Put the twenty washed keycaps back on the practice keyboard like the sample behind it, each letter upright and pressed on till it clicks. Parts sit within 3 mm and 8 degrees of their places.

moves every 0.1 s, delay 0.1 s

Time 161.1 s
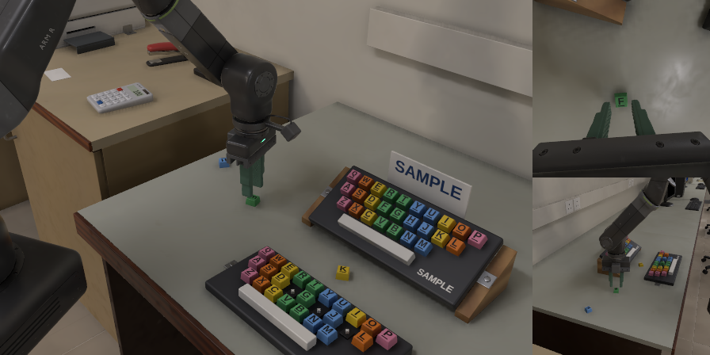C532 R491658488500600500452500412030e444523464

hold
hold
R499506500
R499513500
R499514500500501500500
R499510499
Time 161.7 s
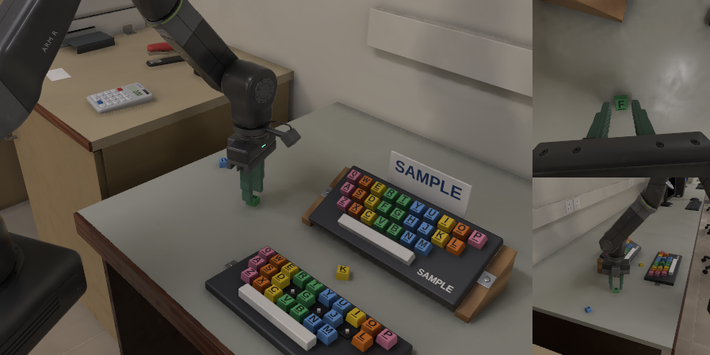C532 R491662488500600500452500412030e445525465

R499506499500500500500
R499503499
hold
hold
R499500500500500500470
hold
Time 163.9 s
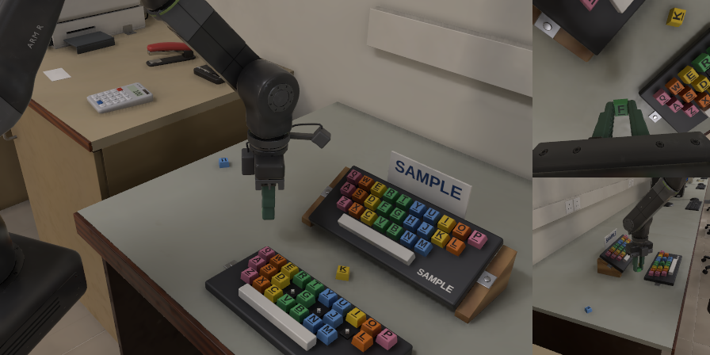C532 R500650454500600500509500400020e448515444

R512499445499472500500
R512500446499472500500
R511504452499476500500
R509507460500480499500
R506509473500485499500
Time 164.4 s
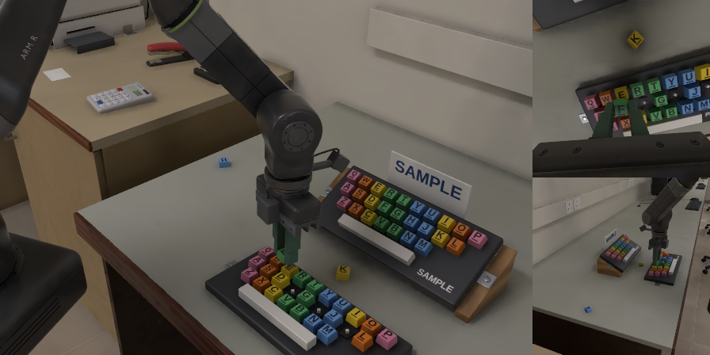C532 R507651426500600500556500417020e455515428

R503508484499491500500
R501505493499496500500
hold
hold
hold
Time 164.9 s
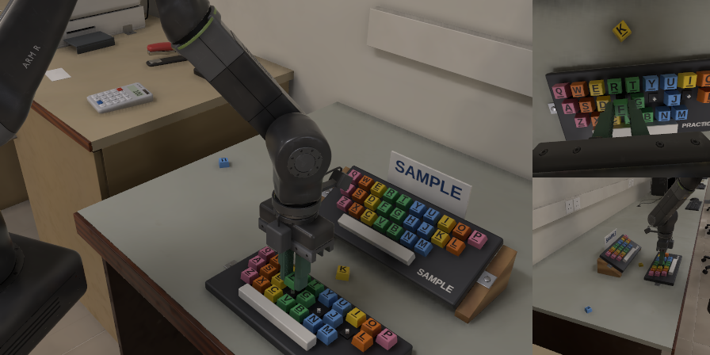C532 R509654418500600500568500427020e459517424

R499502500
R498504500
R498505500
R499503500500500500510
R499501500500500500504
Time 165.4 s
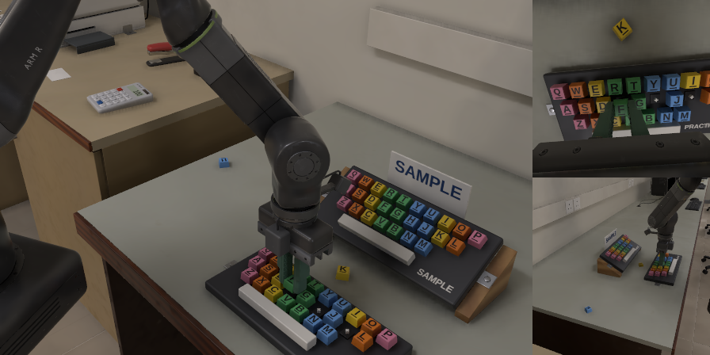C532 R509656418500600500568500427020e460518424

R499500500
hold
hold
hold
hold
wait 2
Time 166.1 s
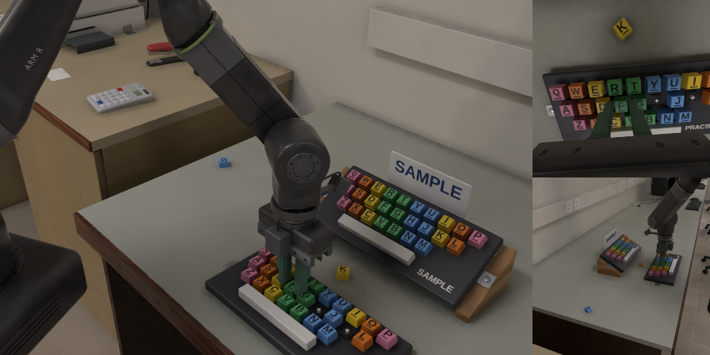C532 R509656418500600500568500427024e460519424

hold
R499497500
R499495500500500500483
R499496500
hold
R500499500
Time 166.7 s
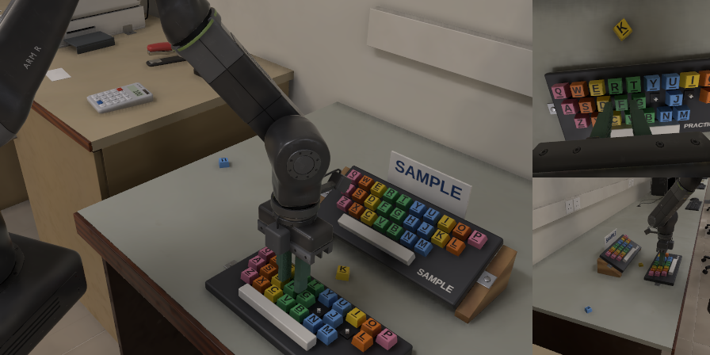C532 R509655418500600500568500427024e460518424

hold
hold
R499500500
R499502500
R499504500
R499506500
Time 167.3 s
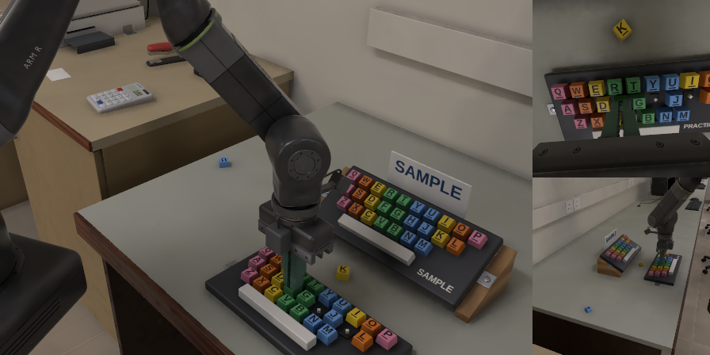C532 R509655418500600500568500427005e460518424

R499506500
R499509500
R499511500
R499512500
hold
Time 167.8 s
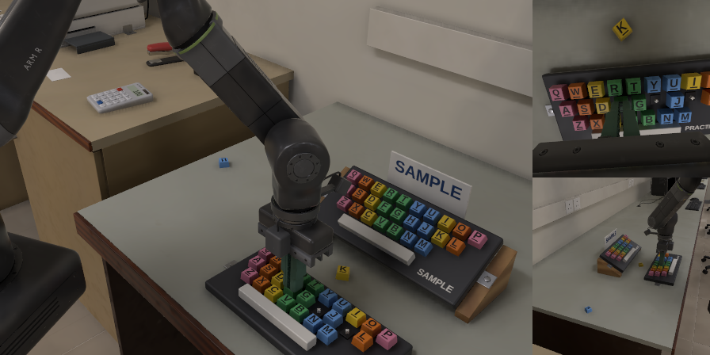C532 R509656418500600500568500427005e461519424

hold
R499506500
R499501500
R499493500
R498485501500500500525
R496484507500501499500
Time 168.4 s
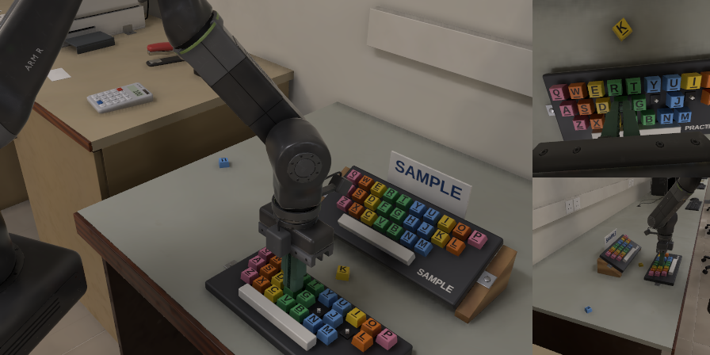C532 R509656418500600500568500427005e460518424

R494489515500502499500
R491495527500504500500
R488498538500506500500
R485499548500507500500
R482499553500508500500
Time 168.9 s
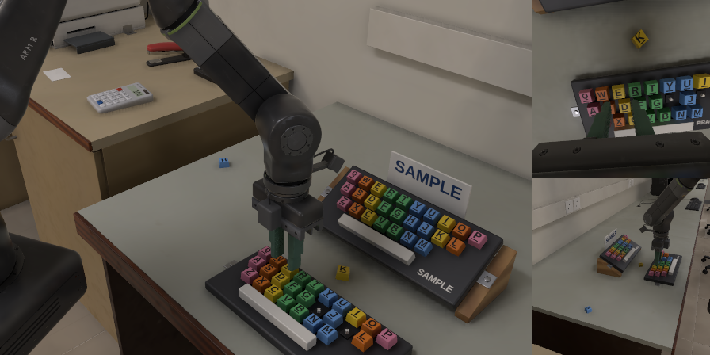C532 R505651429500600500563500423030e454515430

R481500555500508500500
R482500556501508500500
R482499556501508500500
R482499555500508500500
R481499555500508500500
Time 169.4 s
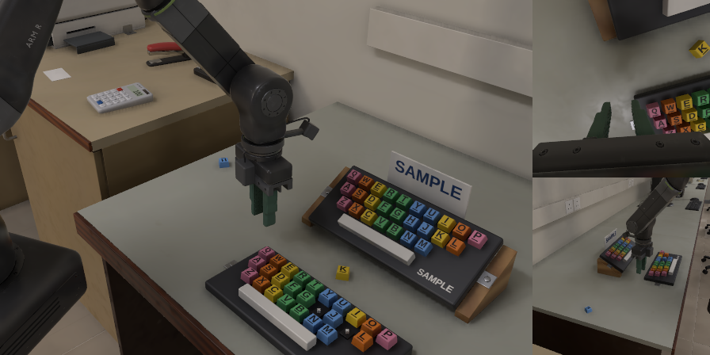C532 R496651458500600500551500414030e446514446

R482500555501508500500
R482500556501508500500
R482500555501508500500
R482499555501508500500
R482499555501508500500
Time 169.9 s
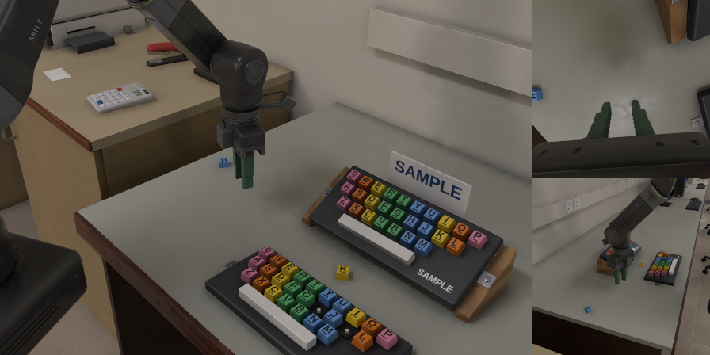C532 R486651488501600499538499407030e438517462

R481501555500508500500
R482503554500508500500
R484510548501507500500
R487515539501506500500
R491514527501504500500
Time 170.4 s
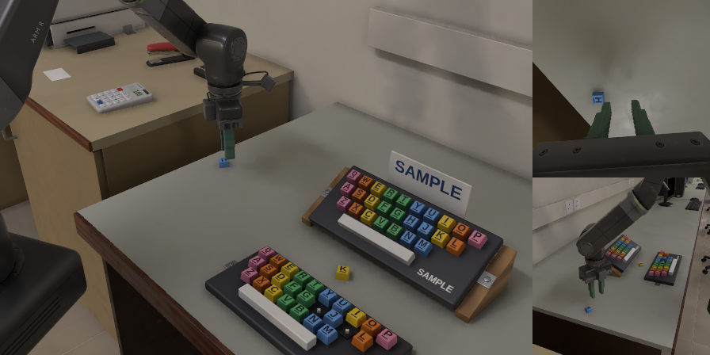C532 R477653517501600499524499403030e431524476

R494510516501502500500
R497505507
hold
hold
hold
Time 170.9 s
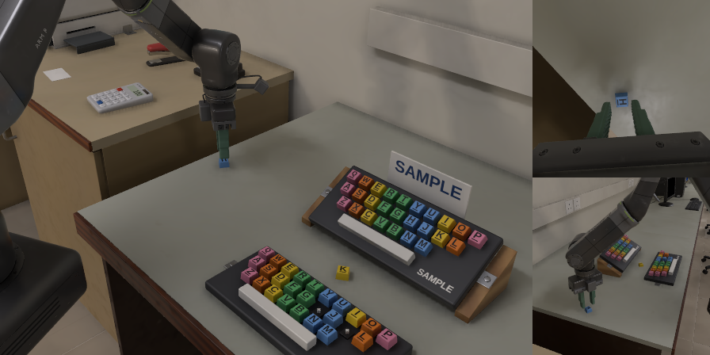C532 R474658525500600500520500402030e430530482

hold
R499506499500501500500
R499513498
R500515499
R500511499
R499506499
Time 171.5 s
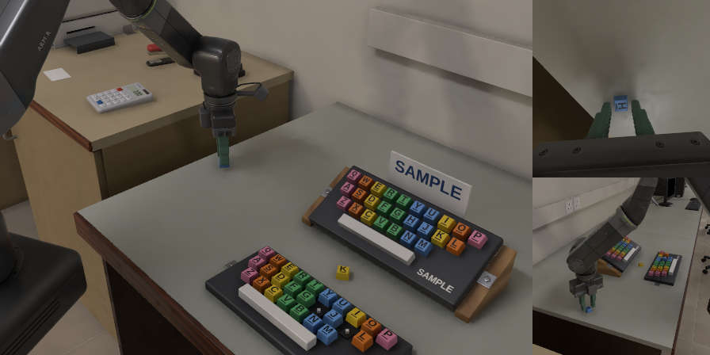C532 R474662525500600500519500402030e431532484

R499503499
hold
hold
R500499500500500500470
hold
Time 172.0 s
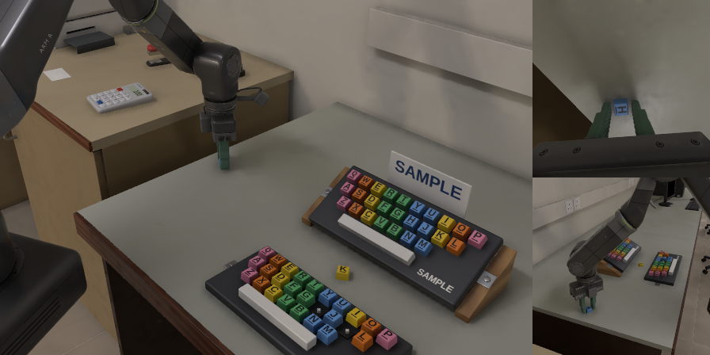C532 R474664525500600500519500402030e432534485

hold
R499499499
hold
hold
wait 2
R499493499
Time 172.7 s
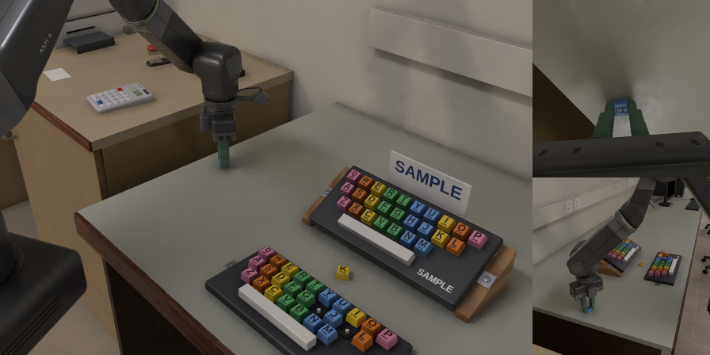C532 R474664525500600500519500402020e432534485

R500486498500499500500
R502479493500496500500
R505475485500493500500
R509475473500487500500
R513478462500481500500
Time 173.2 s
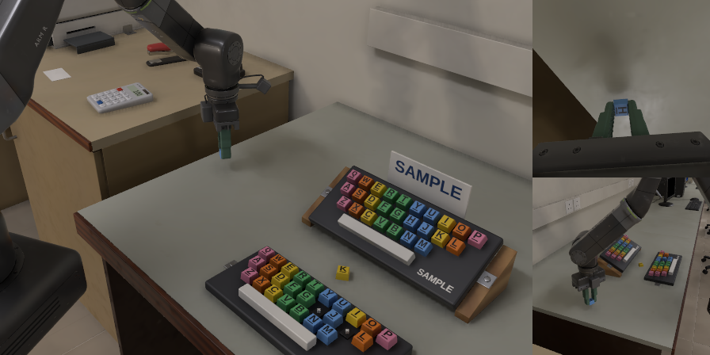C532 R476655521500600500527500404020e431528480

R516485452500476500500
R519492447500473500500
R520497445499472500500
R519498445499471500500
R519499445500471500500
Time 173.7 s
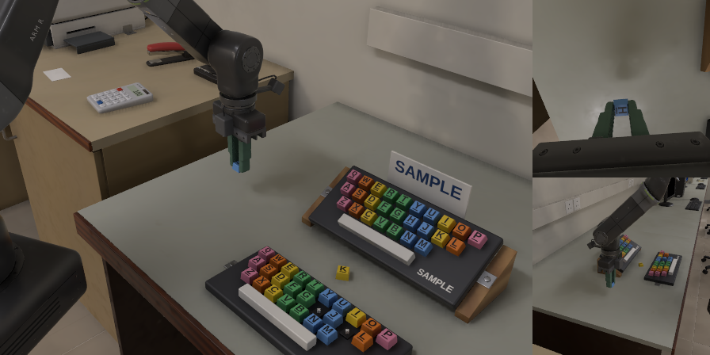C532 R486650494500600500567500426020e436519465

R519499444500471500500
R520499444500471499500
R519499445499471499500
R519500445499471499500
R519500445499471500500
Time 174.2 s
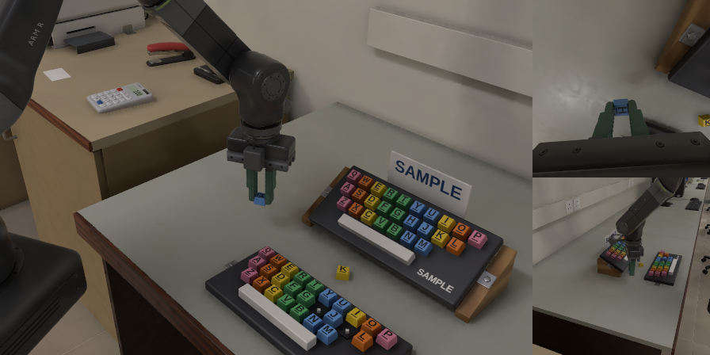C532 R497650465500600500596500471020e445515451

R519499444500471500500
R519499445500471500500
R519499445500471499500
R519499445499471499500
R519499445499471499500
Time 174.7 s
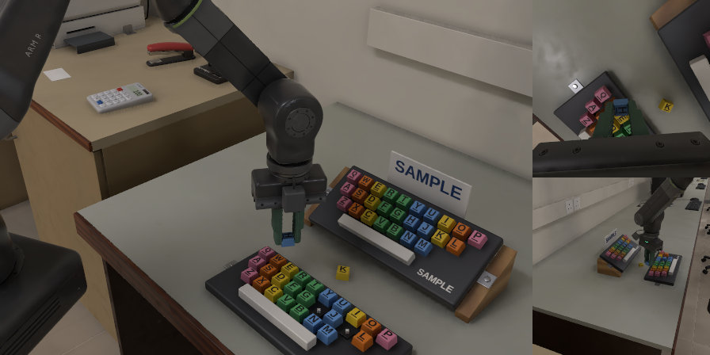C532 R508650435500600501597500524020e454515435

R519500446499472500500
R517504452500475500500
R513507461500479500500
R509509473499485499500
R505508483499491499500
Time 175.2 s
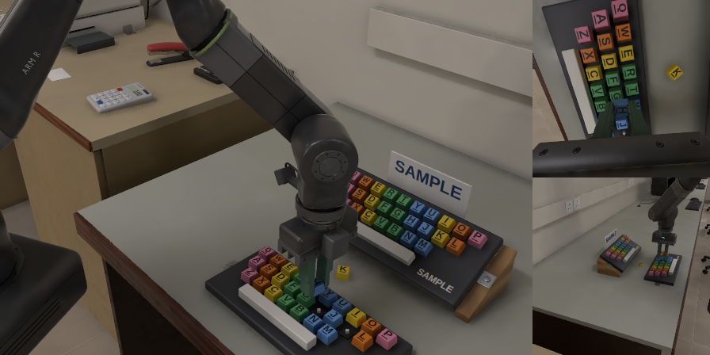C532 R517652410500600500577500564020e462519420

R502505493
R500501498500499500500
hold
hold
R499502501
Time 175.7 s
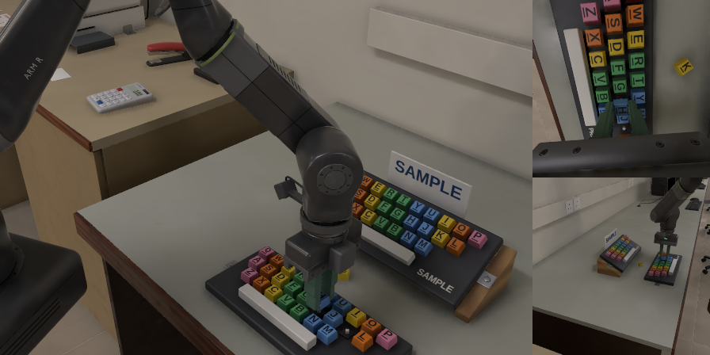C532 R519654407500600500573500568020e464521418

R499504501
R499504501
R499503500500500500510
R499502500500500500504
hold
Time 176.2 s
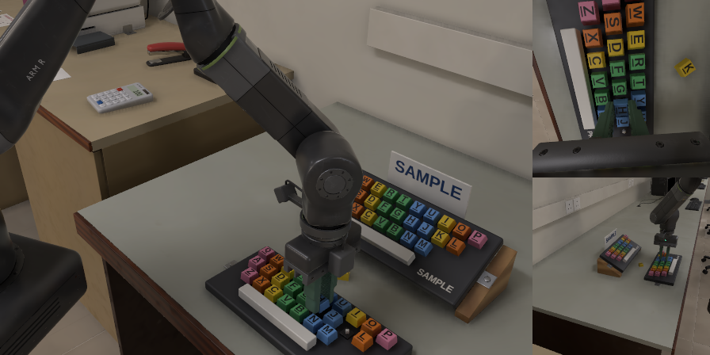C532 R518656407500600500573500568020e465522418

hold
hold
hold
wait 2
R499497500
R499495500500500500483
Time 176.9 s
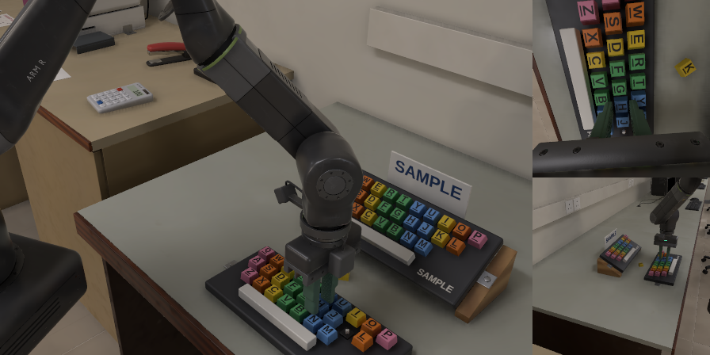C532 R518656407500600500573500568024e465522418

R499495500
hold
hold
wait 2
R499500500
R499502500
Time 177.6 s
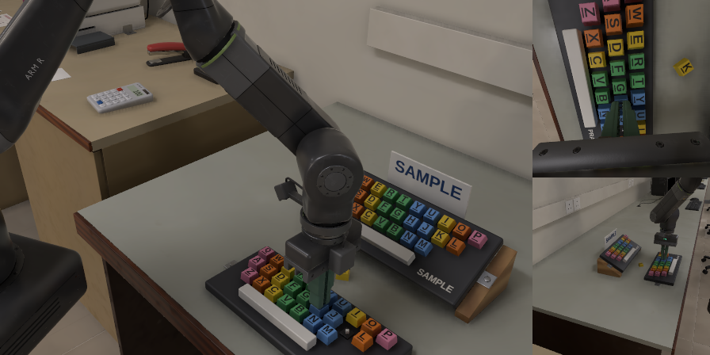C532 R518655407500600500573500568005e464521418

R499504500
R499506500
R499506500
R499509500
R499512500
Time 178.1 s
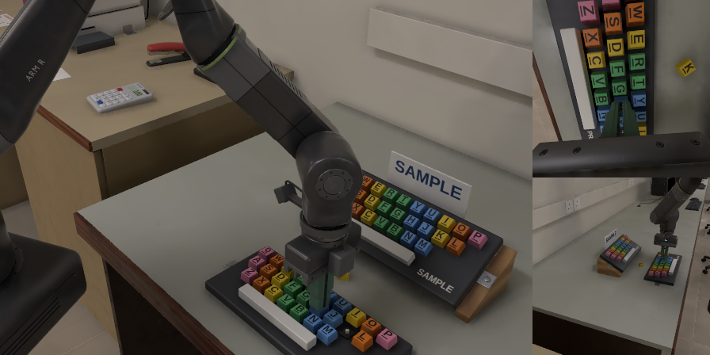C532 R518656407500600500573500568005e465522418

hold
R499511500500500500500
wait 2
R499506500
R499500500
R499493500
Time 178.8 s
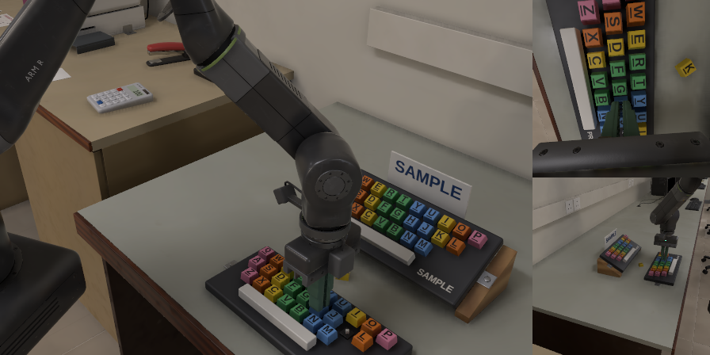C532 R518656407500600500573500568005e465522418

R500486501500499500526
R502487508500495499500
R507494517500489499500
R514500531500481500500
R519502541500474500500
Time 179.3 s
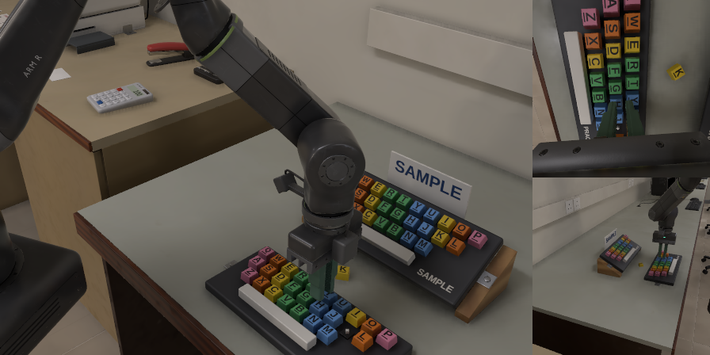C532 R520652411501600500568500574023e463521419

R520506545500471500500
R519511542500472500500
R514512531500480500500
R508509519500488500500
R503504509501494499500
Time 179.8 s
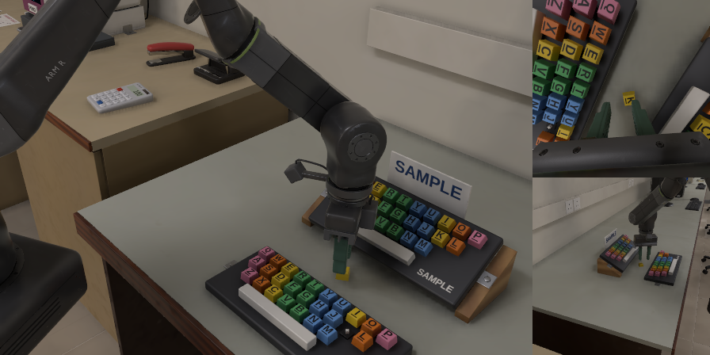C532 R530657432500600499528501596031e468528432

hold
hold
hold
R499507499
R500514499
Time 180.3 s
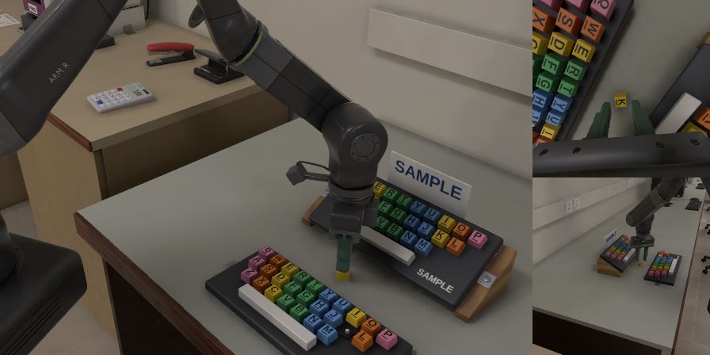C532 R531658434500600500522500597031e469530433

R500514499
R499510499
R499506500
R499503500
R499501500
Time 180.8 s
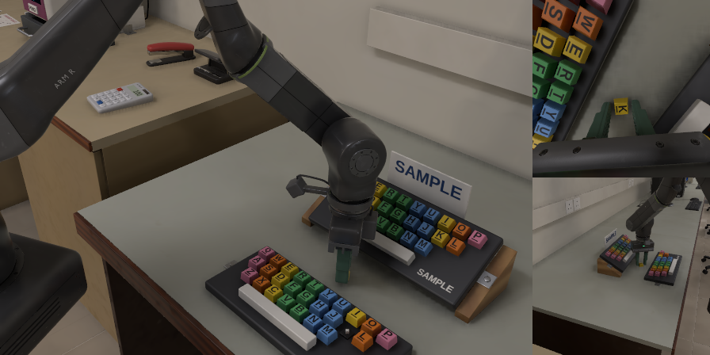C532 R531664434500600500523500597031e472534434

R499500499500500500469
hold
hold
R499499500
hold
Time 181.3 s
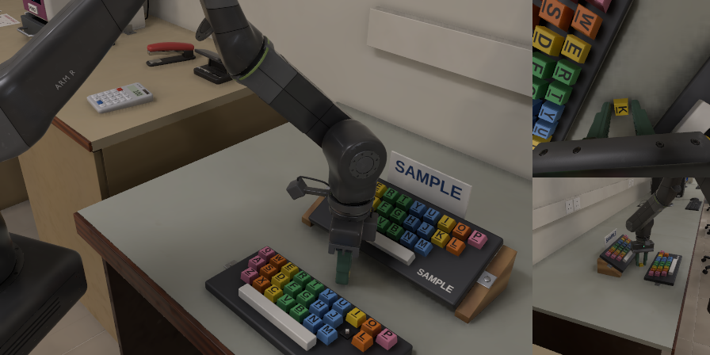C532 R531664434500600500523500597020e472534434

hold
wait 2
R499493500
R499486499500501500500
R498478493500504500500
R497475484500507500500
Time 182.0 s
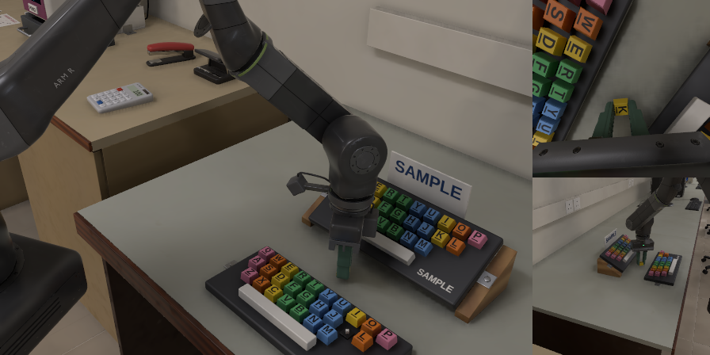C532 R531662434500600500523500597020e471532433

R497476471500513500500
R496480460500518500500
R495487450500523500500
R494494446500525500500
R494501450499523501500
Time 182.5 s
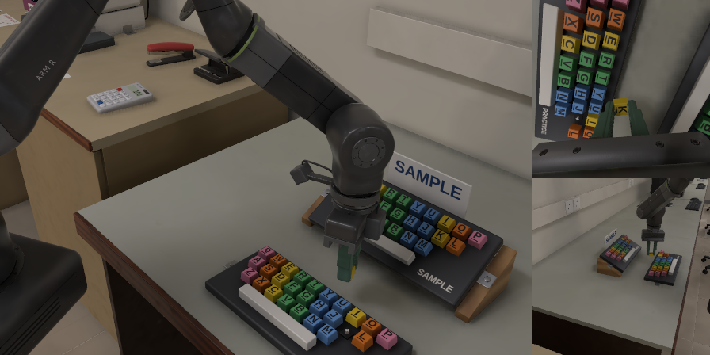C532 R530651417500600501548499587020e466524422

R495504458499519500500
R497507471500513500500
R498507483500508500500
R499505493499504500500
hold
